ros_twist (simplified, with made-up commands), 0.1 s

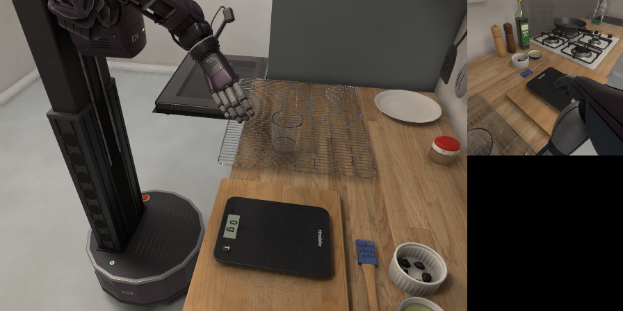R 469 -270 217, 49 30 -82, 36 -93 -13, 81, tips 13 -31 89, 18 110 90, 3 110 91, -11 111 88, -26 104 71. Camera 560 -942 604, -13 76 -63, 99 17 0

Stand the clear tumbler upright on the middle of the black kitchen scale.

twist: {linear: {x: 0.089, y: 0.082, z: -0.038}, angular: {x: -0.24, y: -0.20, z: 0.95}}
gripper: {position: 0.081}
thumb: {thumb_x: 0.000, thumb_y: 0.000, thumb_z: 0.000}
index: {index_x: 0.000, index_y: 0.000, index_z: 0.000}
middle: {middle_x: 0.000, middle_y: 0.000, middle_z: 0.000}
ring: {ring_x: 0.000, ring_y: 0.000, ring_z: 0.000}
little: {little_x: 0.000, little_y: 0.000, little_z: 0.000}
